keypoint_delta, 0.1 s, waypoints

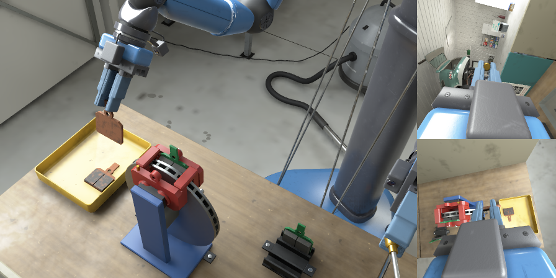R -196 602 638, -37 75 -55, -83 0 56, 17. L 232 500 283, -60 0 -80, 0 100 0, 14. Base. Camera 1727, 0 74 67, 100 0 0

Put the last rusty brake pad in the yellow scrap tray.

R455569577476482496504482476 L500501500500485499500513499 B500500500
